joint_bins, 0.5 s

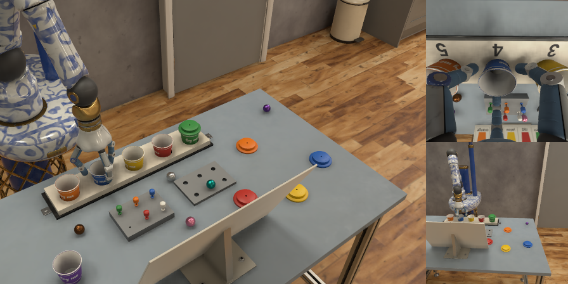R joints -15 18 5 136 -10 20 -32, 379 107 62, 10 0 -99, 48 88 5, 72, tips 0 -44 146, 38 22 146, -39 22 146. Torso joints 581. Base. Camera 1251 -184 949, -59 46 -66, 59 81 4

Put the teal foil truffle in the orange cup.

128 114 137 103 137 170 126 132 128 128 128 128 128 128 128 128 128 128 128 128 128
